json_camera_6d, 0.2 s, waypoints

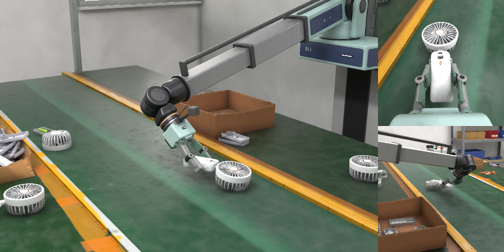R 39 104 1395, 60 76 -23, -60 24 -76, 41. Camera 558, -1 -95 -30
{"arm": {"position": [0.039, 0.104, 1.395], "rotation": [0.526, -0.600, -0.603, -0.600, 0.241, -0.763], "gripper": 0.041}}

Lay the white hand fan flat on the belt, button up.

{"arm": {"position": [0.036, 0.113, 1.401], "rotation": [0.593, -0.510, -0.623, -0.599, 0.238, -0.765], "gripper": 0.031}}
